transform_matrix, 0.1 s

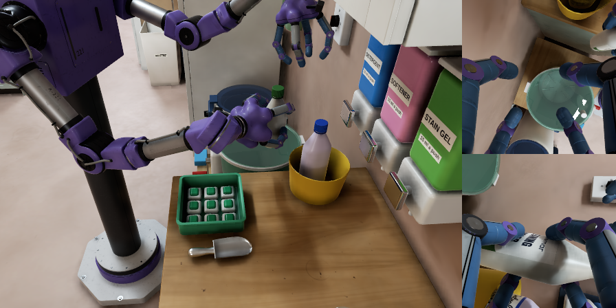R 732 -51 1073, 39 87 -30, 73 -9 67, 65, tips 0 -40 177, 31 -5 176, -1 45 177, -43 3 177. L 784 115 1202, 28 -10 -95, -10 -99 8, 83, tips 0 51 178, 51 -1 179, 0 -52 179, -52 0 179. Camera 858 -929 1622, -23 75 -62, 96 28 -1
right matrix: -0.558 0.734 0.387 0.732 0.481 -0.093 0.872 -0.051 0.676 0.673 -0.301 1.073; gripper: 0.065; thumb: 0.000 -0.040 0.177; index: 0.031 -0.005 0.176; middle: -0.001 0.045 0.177; ring: -0.043 0.003 0.177
left matrix: 0.956 -0.096 0.279 0.784 -0.069 -0.992 -0.103 0.115 0.287 0.079 -0.955 1.202; gripper: 0.083; thumb: 0.000 0.051 0.178; index: 0.051 -0.001 0.179; middle: 0.000 -0.052 0.179; ring: -0.052 0.000 0.179

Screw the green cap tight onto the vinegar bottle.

right matrix: -0.519 0.724 0.454 0.738 0.524 -0.150 0.839 -0.091 0.676 0.673 -0.301 1.093; gripper: 0.051; thumb: -0.002 -0.016 0.165; index: 0.008 0.018 0.162; middle: 0.016 0.008 0.156; ring: -0.010 -0.019 0.159
left matrix: 0.916 -0.053 0.397 0.773 -0.017 -0.995 -0.095 0.141 0.401 0.080 -0.913 1.206; index: 0.052 0.000 0.179; middle: 0.000 -0.051 0.179; ring: -0.053 0.001 0.178
